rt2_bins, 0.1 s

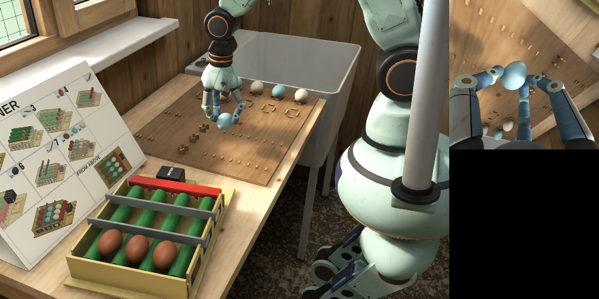R 408 52 111, 5 2 -100, 100 7 5, 29, tips 0 -47 147, 9 5 147, -9 5 147. Base. Camera -12 955 650, 34 -77 -55, -91 -41 0

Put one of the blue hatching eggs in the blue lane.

0 131 147 130 128 128 128 229 128 128 128 128 128 128 128 128 128 128 128 128
